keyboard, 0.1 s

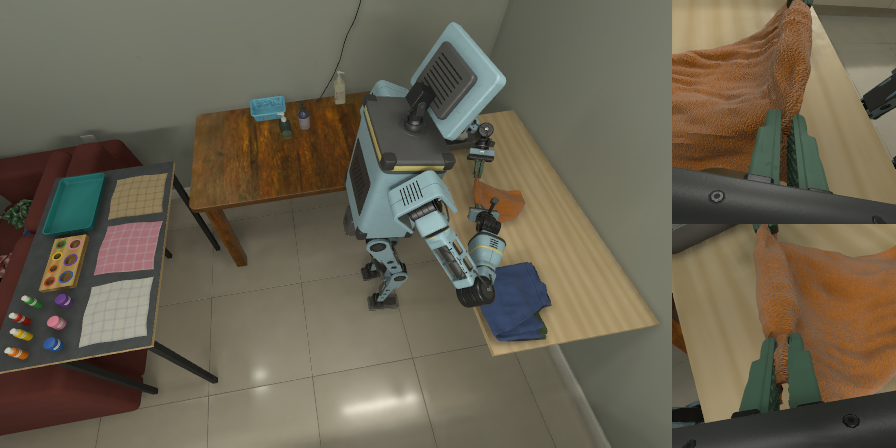R 583 1277 916, 17 53 83, 98 -1 -20, 8. L 618 1277 1099, -17 53 -83, -98 0 20, 7. Base. Camera 2207, -3 83 55, 100 4 0

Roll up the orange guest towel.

R> d3 r10 w1 i1 q1 L> r9 w1 k1 q1 x1
